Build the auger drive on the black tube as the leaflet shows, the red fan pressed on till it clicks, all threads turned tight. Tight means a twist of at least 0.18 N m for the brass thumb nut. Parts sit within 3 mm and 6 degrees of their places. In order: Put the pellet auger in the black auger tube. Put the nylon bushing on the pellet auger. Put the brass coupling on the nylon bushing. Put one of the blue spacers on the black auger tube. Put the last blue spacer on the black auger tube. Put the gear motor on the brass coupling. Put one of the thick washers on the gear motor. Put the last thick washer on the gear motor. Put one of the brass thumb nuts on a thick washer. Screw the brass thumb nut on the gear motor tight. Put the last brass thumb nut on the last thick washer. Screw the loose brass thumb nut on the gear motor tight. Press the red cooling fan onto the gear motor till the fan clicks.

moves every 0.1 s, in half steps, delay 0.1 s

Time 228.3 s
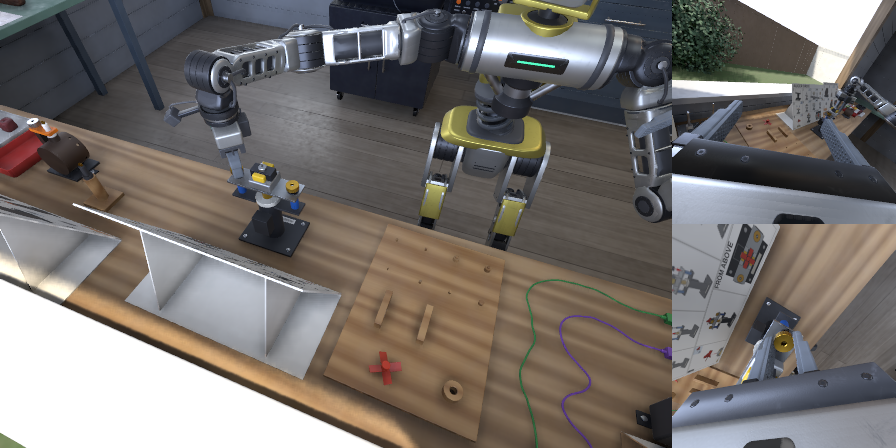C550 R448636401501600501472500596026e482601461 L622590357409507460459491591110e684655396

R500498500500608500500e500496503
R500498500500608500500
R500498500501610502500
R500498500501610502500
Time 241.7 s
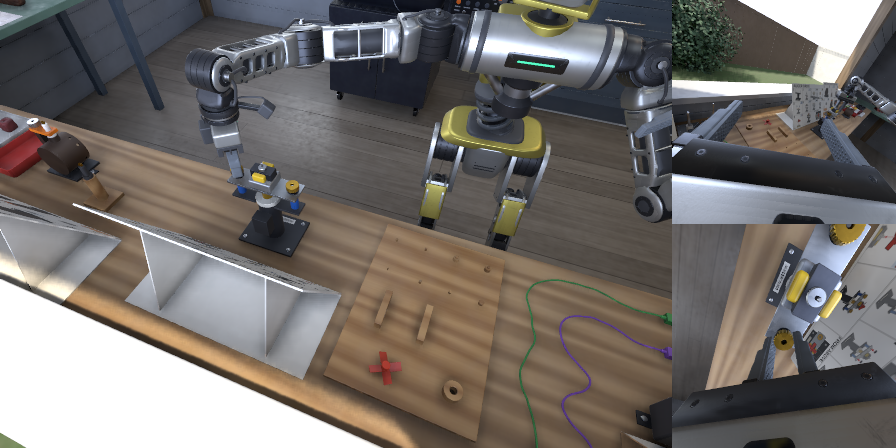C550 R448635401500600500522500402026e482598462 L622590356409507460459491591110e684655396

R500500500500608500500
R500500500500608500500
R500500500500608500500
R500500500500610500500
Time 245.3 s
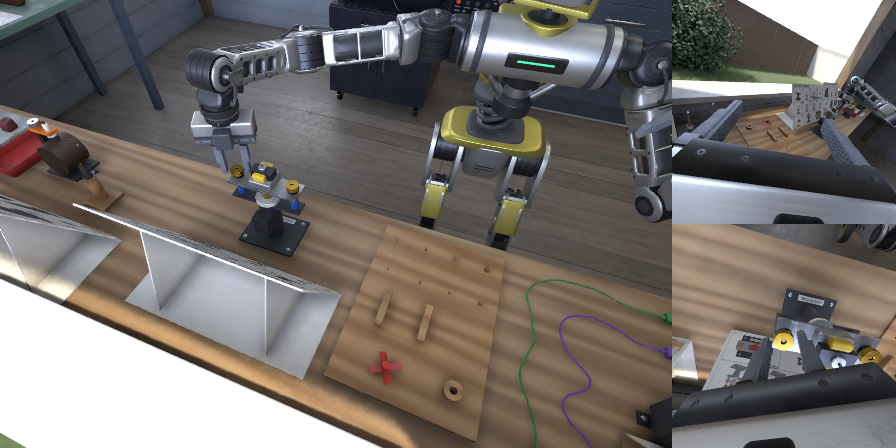C550 R448635401500600500599500515036e482601461 L622590357409507460459491591110e684655396

R500500500500392500500
R500500500500392500500
R500500500500392500500
R500500500500392500500
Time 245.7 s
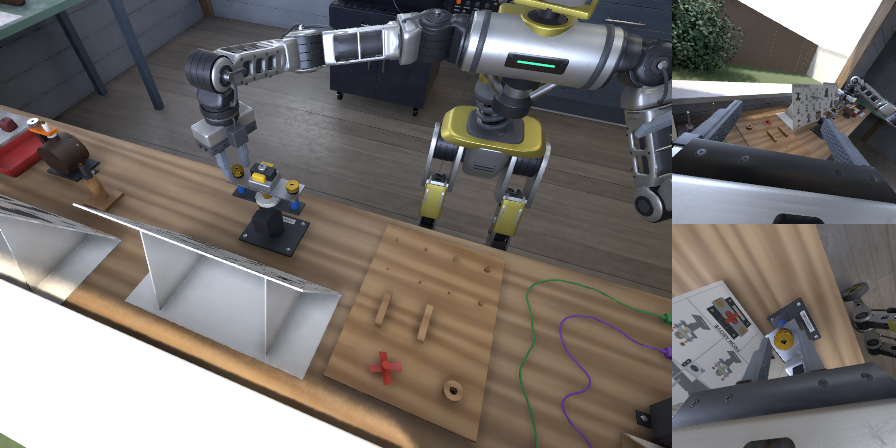C550 R448635401500600500556500583036e482601461 L622590357409507460459491591110e684655396

R500498500500390500500
R500500500500390500500
R500500500500392500500
R500500500500392500500
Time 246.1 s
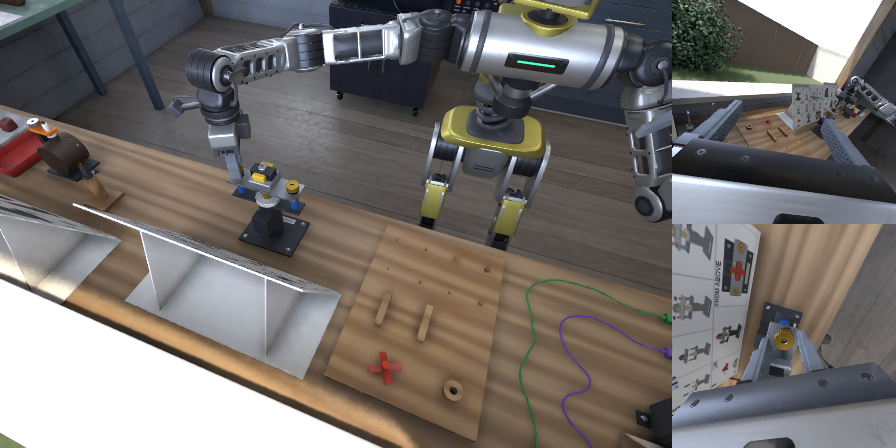C550 R448635401500600500476500597036e482600462 L622590357409507460459491591110e684655396

R500500500500392500500
R500500500502392499500
R500500500502392499500
R500500500499392498500
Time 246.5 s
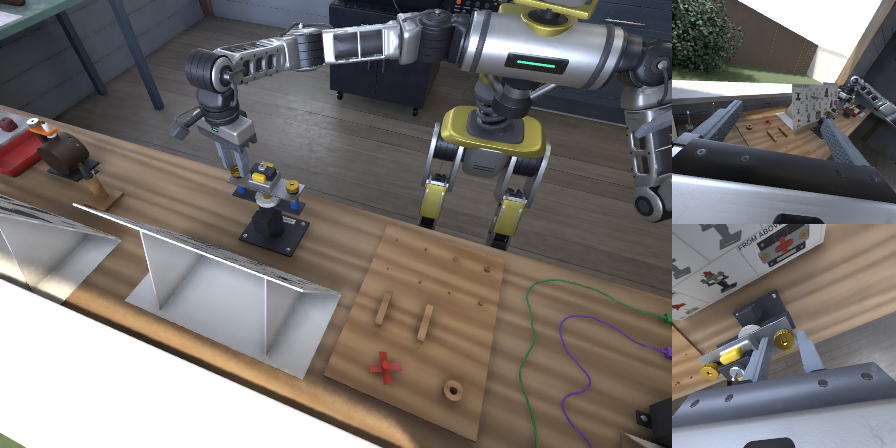C550 R448635401500600501413500549036e482600461 L622590357409507460459491591110e684655396

R500500500499390498500
R500500500500390500500
R500500500500392500500
R500500500500392500500
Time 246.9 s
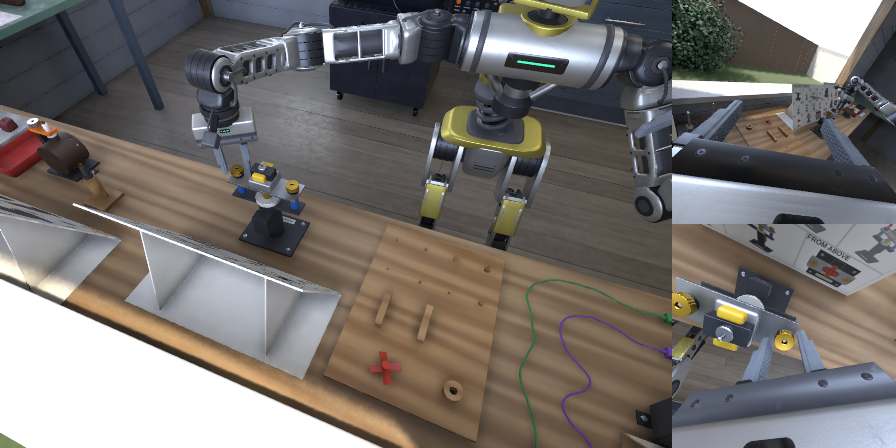C550 R448635401500600501405500468036e482600462 L622590357409507460459491591110e684655396

R500500500499392498500
R500500500499392498500
R498500501500392500500
R500500500500392500500
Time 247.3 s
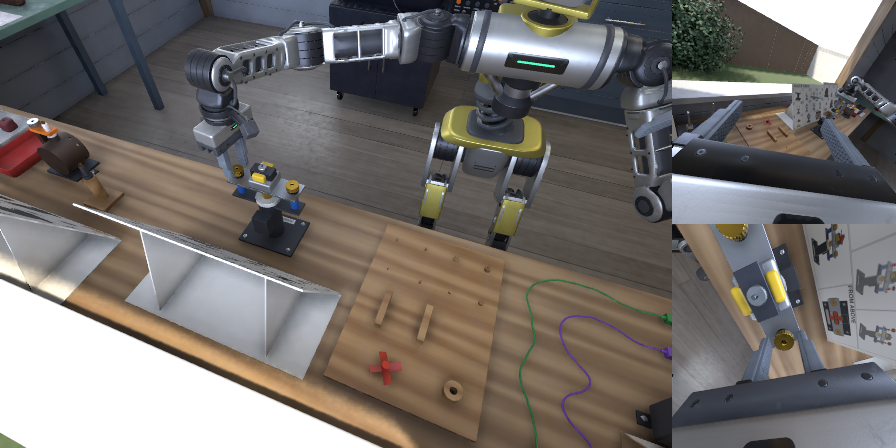C550 R448635401500600500459500409036e482599462 L622590357409507460459491591110e684655396

R500500500500392500500
R500500500500404500500
R500500500500426500500
R500500500500454500500
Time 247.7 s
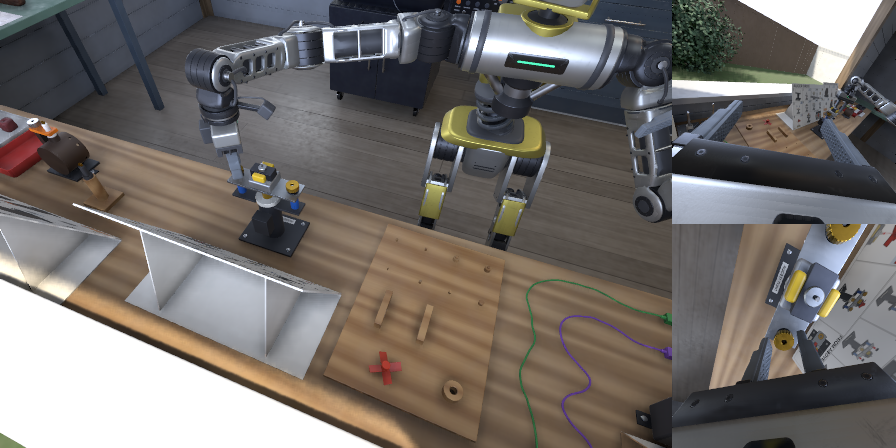C550 R448635401500600500533500406036e482599462 L622590357409507460459491591110e684655396

R500500500500480500500
hold
hold
R500500500500502500480
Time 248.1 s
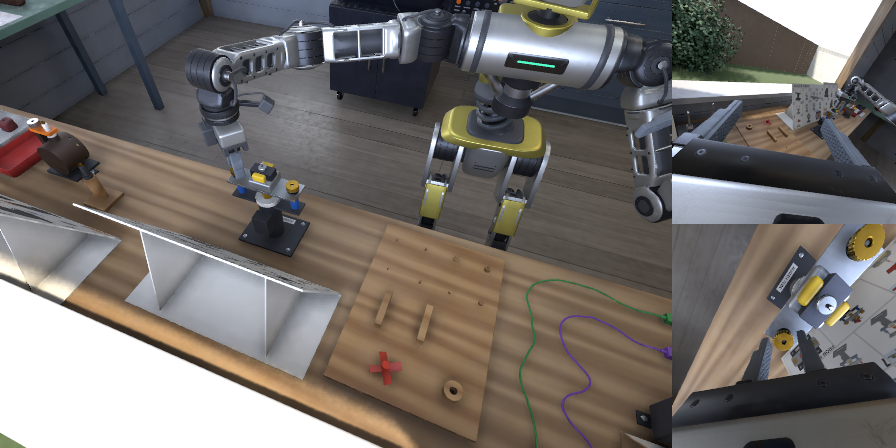C550 R448635401500600500546500411036e482599462 L622590357409507460459491591110e684655396

hold
hold
hold
R500500500500512500500e498494501
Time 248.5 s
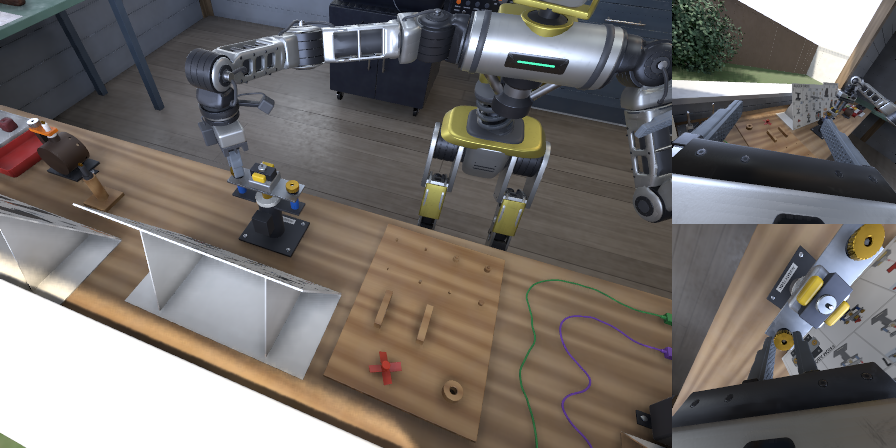C550 R448635401500600500546500411026e482599462 L622590357409507460459491591110e684655396

R500500500500532500500
R500500500500560500500
R500500500500588500500
R500500500500604500500
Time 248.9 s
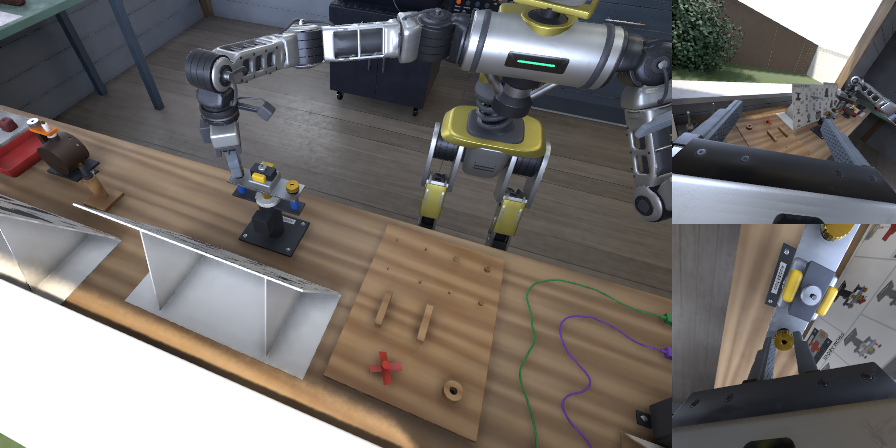C550 R448635401500600500513500401026e482598462 L622590356409507460459491591110e684655397

R500500500500608500500
R500500500500608500500
R500500500500608500500
R500498500500608500500
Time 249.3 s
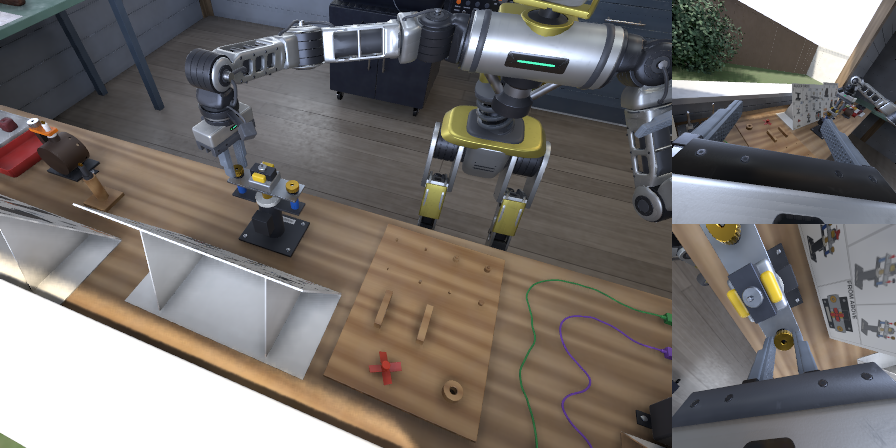C550 R448635401500600500437500423026e482599462 L622590357409507460459491591110e684655397

R500498500500610500500
R500498500500610500500
R500498500500608500500
R500498500500608500500
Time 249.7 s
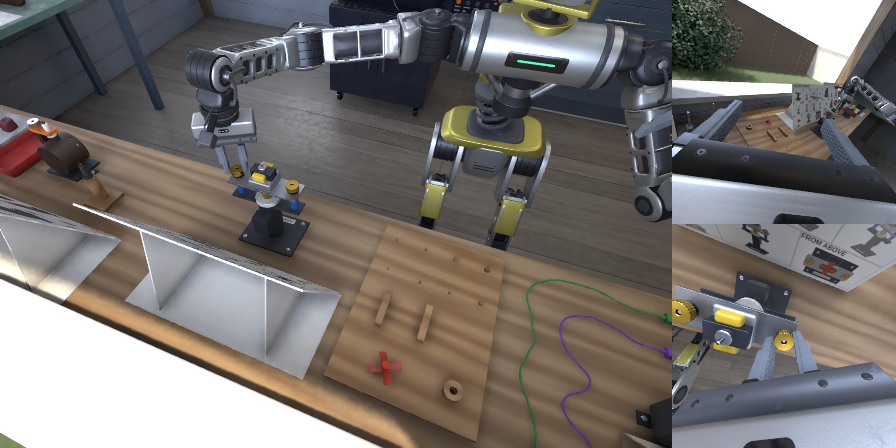C550 R448635401500600500400500495026e482600462 L622590356409507460459491591110e684655397

R500498500500608500500
R500498500500610500500
R500498500500610500500e498494501
R500498500500608500500
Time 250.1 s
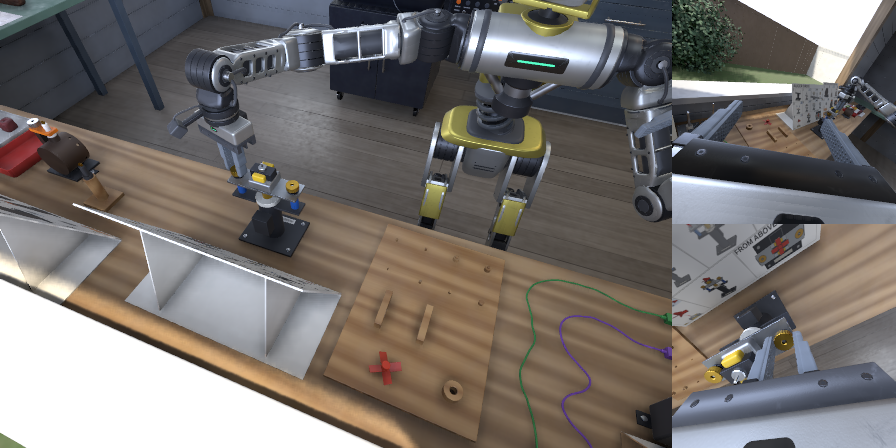C550 R448636401500600500429500570026e482600462 L622590357409507460459491591110e684655397

R500498500502608499500
R500498500500610500500
R500498500501610502500
R500498500501610502500
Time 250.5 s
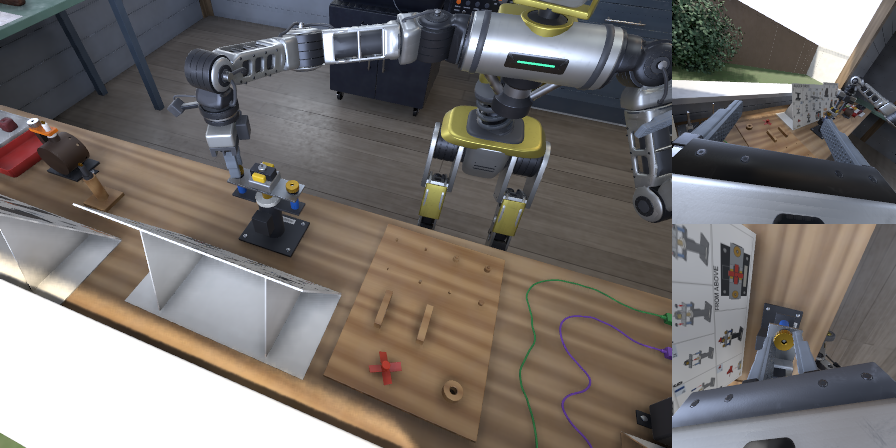C550 R448636401500600500503500600026e482600462 L622590357409507460459491591110e684655396

R500498500500610500500
R502500499500610500500
R502500499500612500500
R500500500500612500500
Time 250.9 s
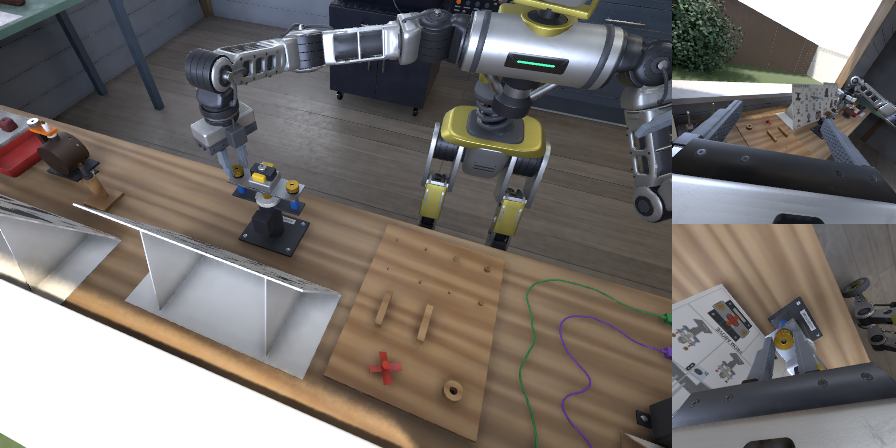C550 R448635401500600500576500565027e482601461 L622590357409507460459491591110e684655396

R500500500500610500500
R500500500500598500500
R500500500500576500500
R500500500500546500500
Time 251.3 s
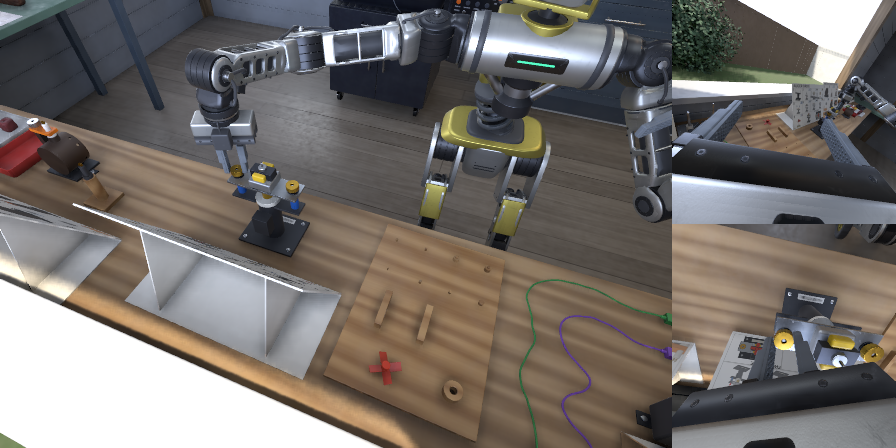C550 R448635401500600500600500496026e483601461 L622590357409507460459491591110e684655396

R501500502500522500500
hold
hold
R500500500502502499510
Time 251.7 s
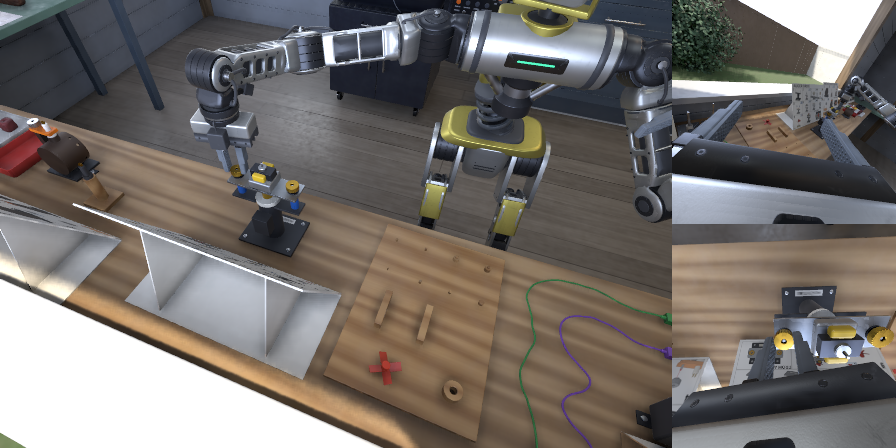C550 R448635401500600500598500482026e482602461 L622590356409507460459491591110e684655396

hold
hold
hold
R500500500500496500500
R500498500500478500500
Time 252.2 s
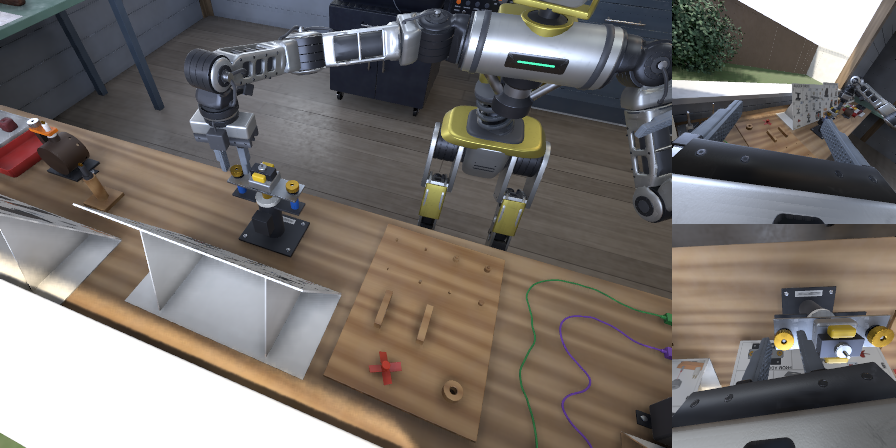C550 R448635401500600501598500481036e483601461 L622590357409507460459491591110e684655396

R500498500500454500500
R500498500500430500500
R500498500500410500500
R500496500499402498500
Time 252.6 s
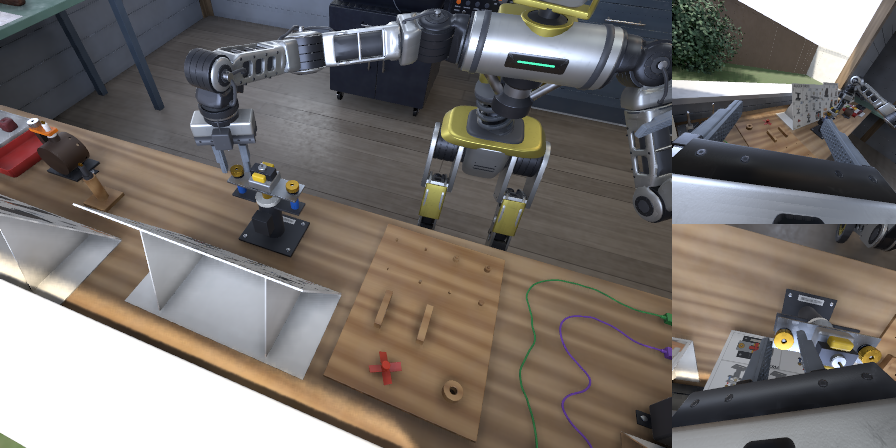C550 R448635401500600501599500514036e483601461 L622590357409507460459491591110e684655396

R500496500499402498500
R500496500500402500500
R500496500500400500500
R500496500500400500500
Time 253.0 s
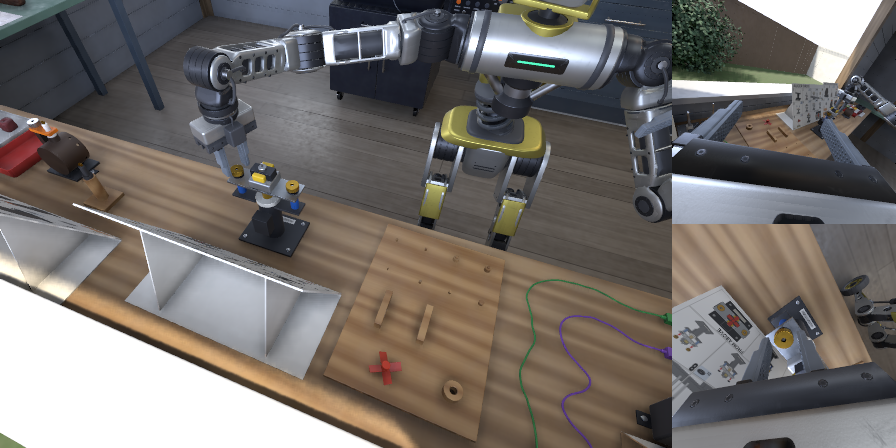C550 R448634401500600501563499578036e483600461 L622590357409507460459491591110e684655396

R500498500500402500500
R500498500500402500500
R500494500499408498500
R500482500499442498500
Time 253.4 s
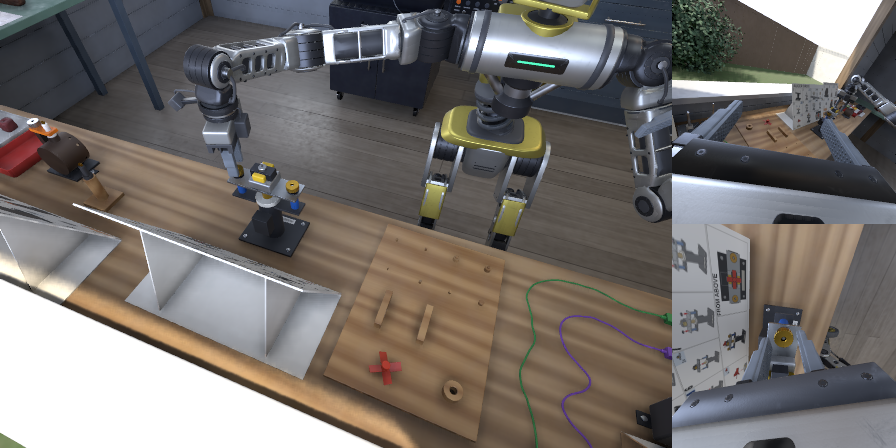C550 R448634401500600501492499600036e483600461 L622590357409507460459491591110e684655396

R502466496498478501504
R515448479496488505500
R532440459492484509500
R549458439490480510500
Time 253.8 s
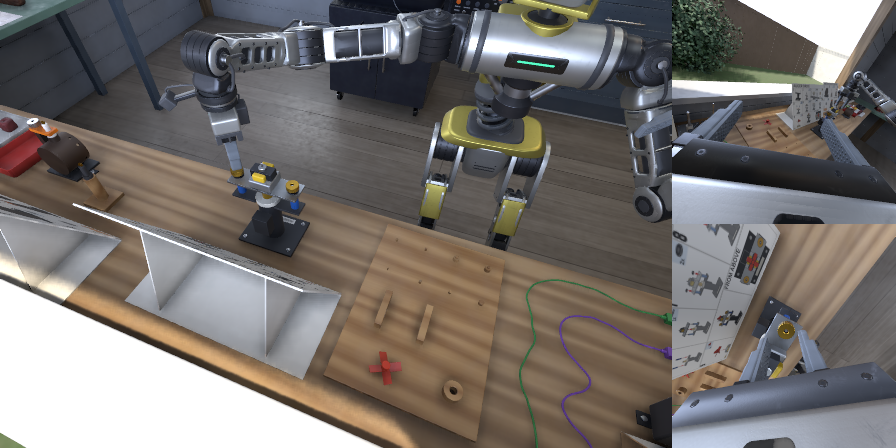C550 R449626400499600499464501593040e483597459 L622590357409507460459491591110e684655396

R560484423487478509500
R566502417487478509500e508502474
R567512416487478509500
R567518416487478509500
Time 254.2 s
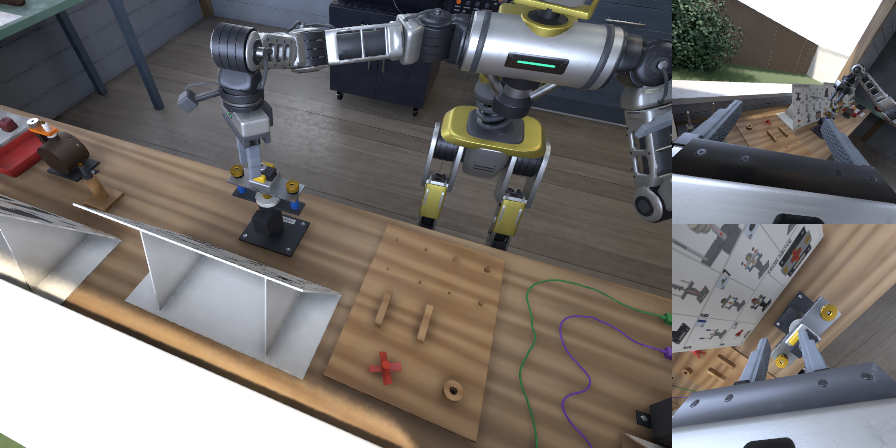C550 R461621384492599489449505586040e484597453 L622590356409507460459491591110e684655396

R566524417488478511500
R565526420488478511500
R565530420487478509500
R565532420485476511500
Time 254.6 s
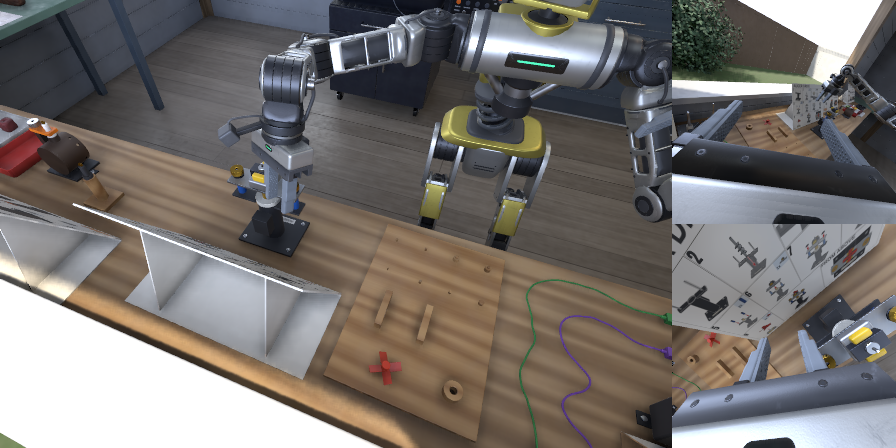C550 R476626365487597479435507575040e487599444 L622590356409507460459491591110e684655396

R564534421485476511500
R565538423487478509500
R563542424487478509500
R562542422488476511500
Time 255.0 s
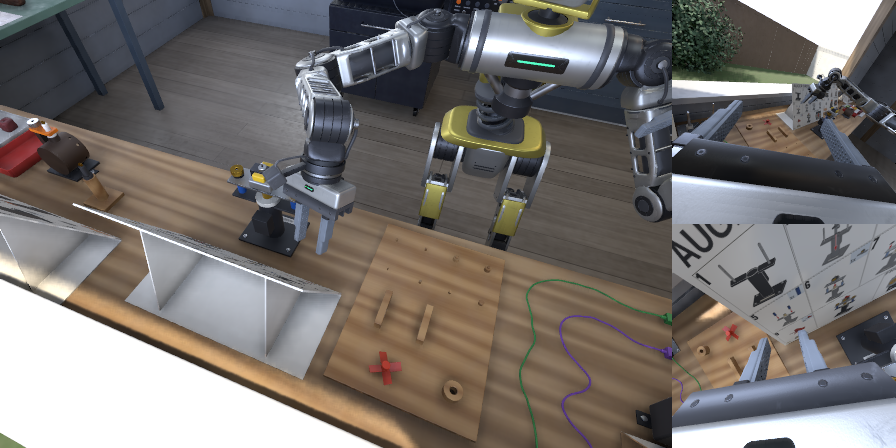C550 R491634348484593467422509562040e492603435 L622590357409507460459491591110e684655396

R562546425488478511500
R560550426485478511500
R557554429485478511500
R556558431485478511500
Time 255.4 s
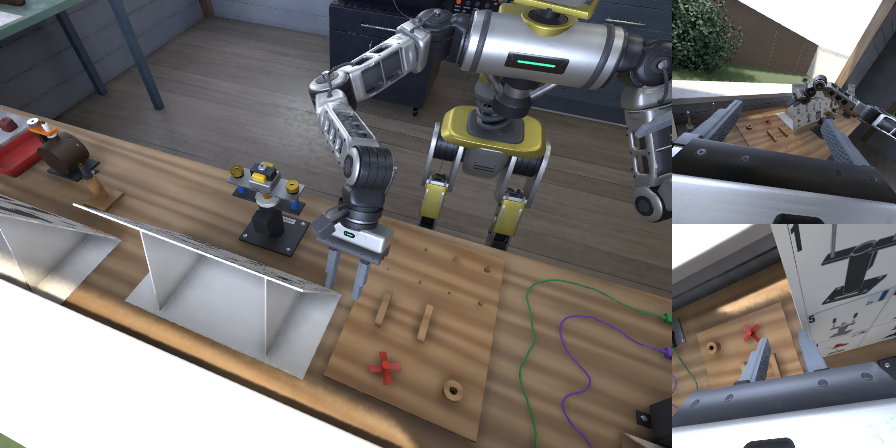C550 R504644331483588455412507546040e500608425 L622590356409507460459491591110e684655396

R554564435487476509500
R549566439488476511500
R544566445488480511500
R533552461490486507500
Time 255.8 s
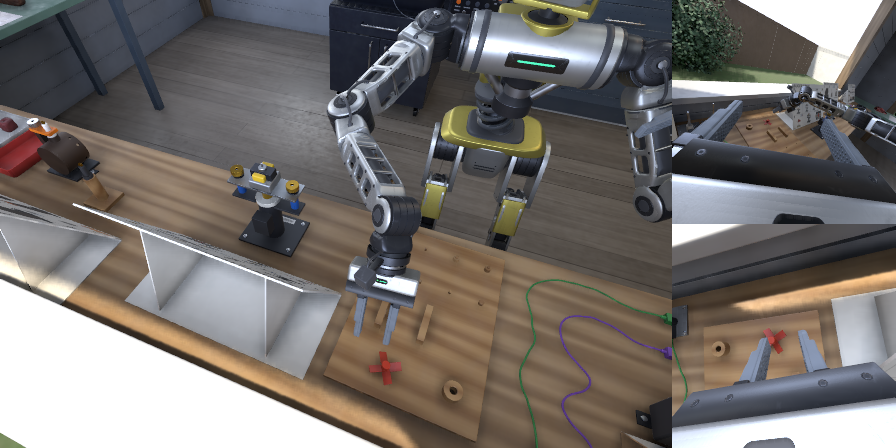C550 R516658316485582445404503529040e509615417 L622590357409507460459491591110e684655396

R518534477494490505500
R506516491
R500506497
hold
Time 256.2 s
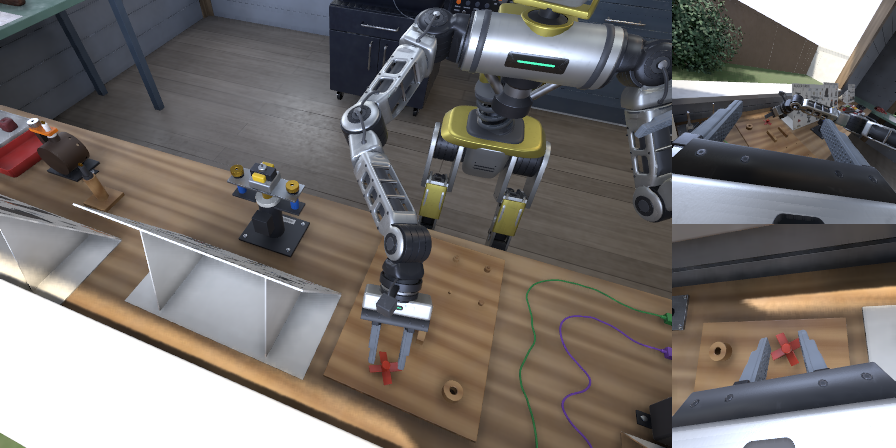C550 R522666310487579440402500521040e515619414 L622590357409507460459491591110e684655396

hold
hold
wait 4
R501508502498498501500
R504518502
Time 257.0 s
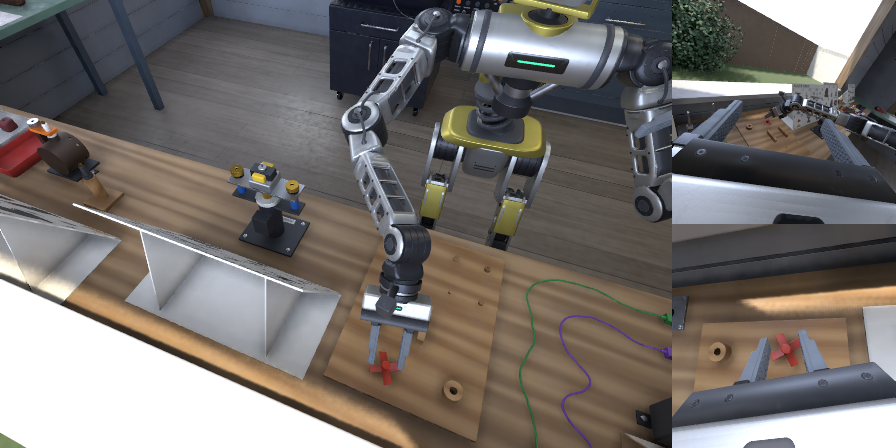C550 R521666310487578439402500521040e515619414 L622590357409507460459491591110e684655396

R504528502
R504532502
R501528502
R500518500
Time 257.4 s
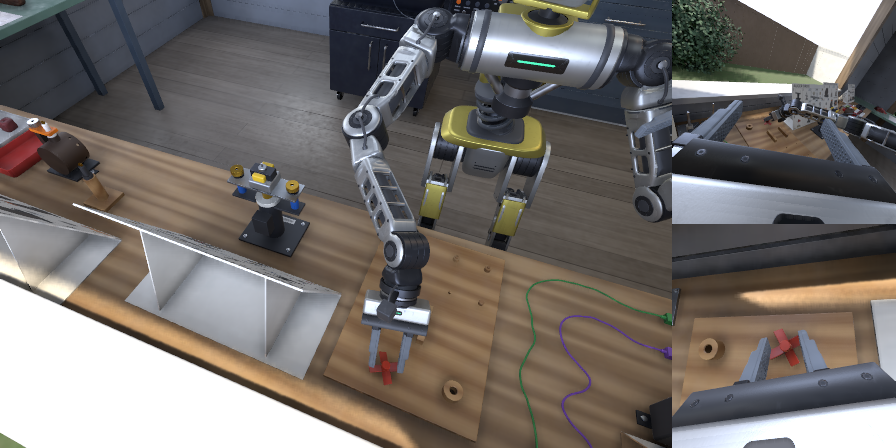C550 R522672310487578439402500521040e516621415 L622590356409507460459491591110e684655396

hold
hold
R500500500500500500460
hold
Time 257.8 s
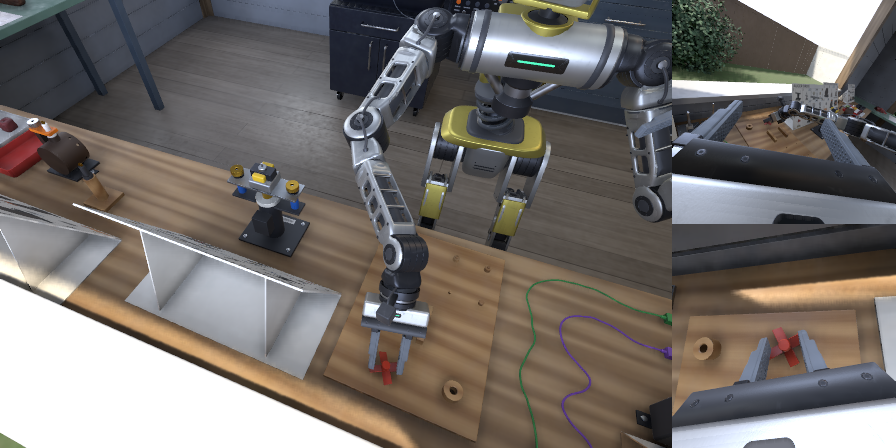C550 R522674310487578439402500521039e516622415 L622590357409507460459491591110e684655396

hold
hold
R500498500
R500486500
R500468500
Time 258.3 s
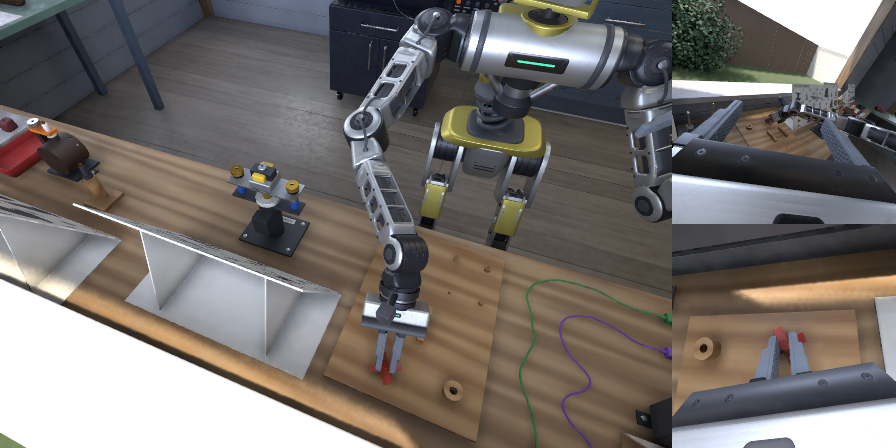C550 R522673310487578439402500521015e516622415 L622590356409507460459491591110e684655396

R498440504500504500500
R495416506500508500500
R488404514500510500500
R482402523502512499500
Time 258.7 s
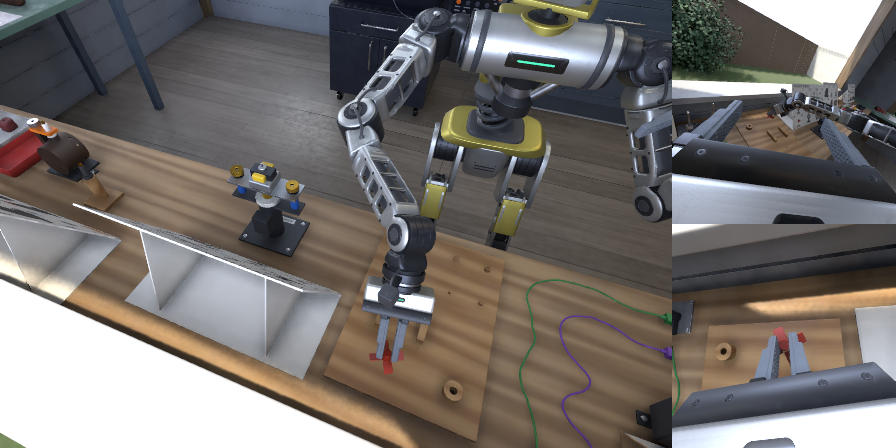C550 R521659312485578439403500524015e513617415 L622590357409507460459491591110e684655396

R474406532502512499500
R468410541500512500500
R461418551500512500500
R455428560500512500500
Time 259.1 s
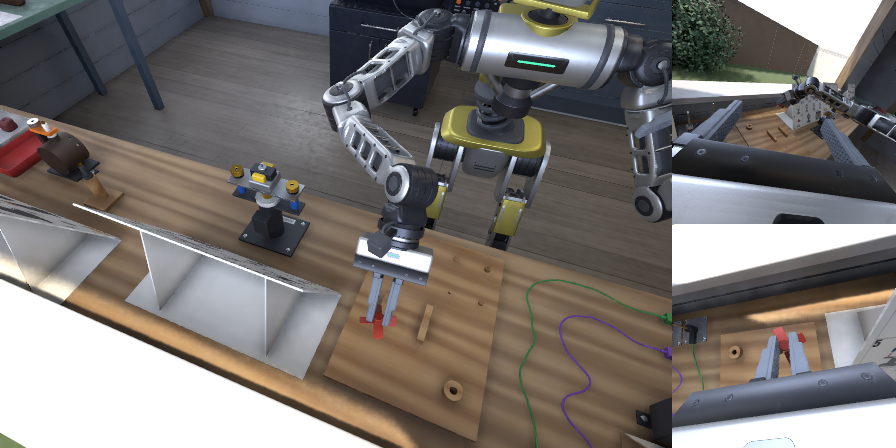C550 R515638320479578441406500533015e506609419 L622590356409507460459491591110e684655396

R448440568502510499500
R446448575502510499500
R444456579500512500500
R440464581501512502500
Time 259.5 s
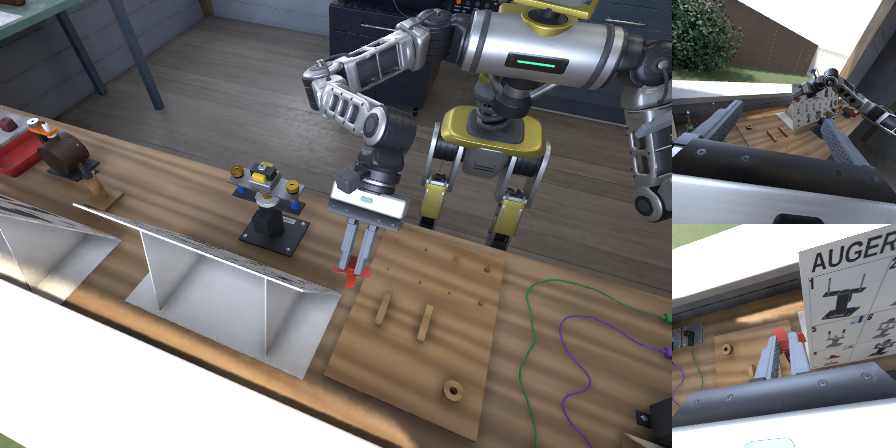C550 R504625335475578443409500541015e495604430 L622590356409507460460491591110e684655396

R439470582502512499500e460484571
R437476583502512499500e464486576
R436482585502512499500e470490577
R438488585502510499500e473490585
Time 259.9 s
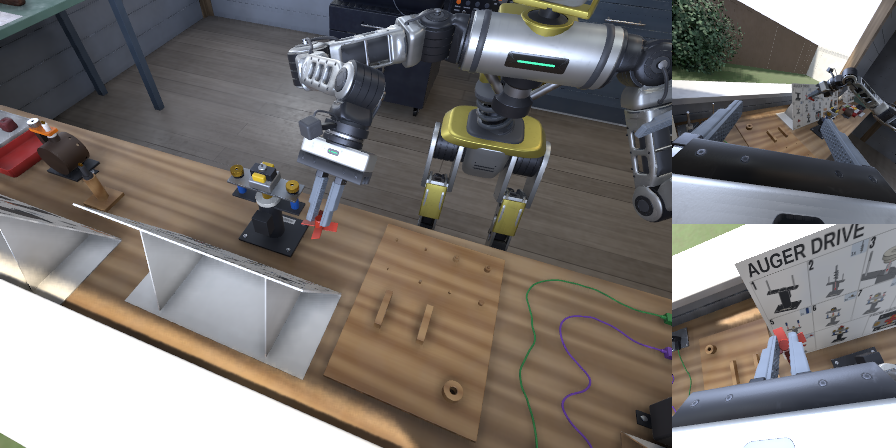C550 R491618354469578446413500549015e487601446 L622590357409507460459491591110e684655397

R438492585500510500500e480492584
R437494586500512500500
R437496586503512500500
R438500585503510500500
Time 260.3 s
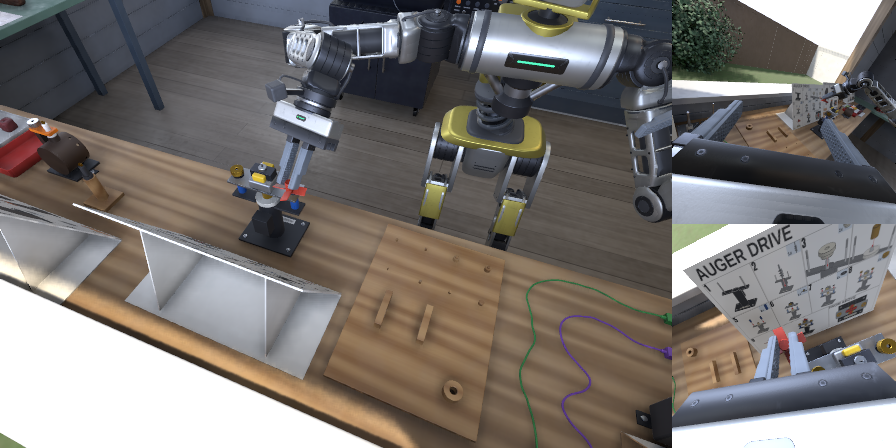C550 R477617373465578448417501556015e482599465 L622590357409507460459491591110e684655396

R440506584500510500500
R444508579500510500500
R458508558500508500500
R474508536500506500500
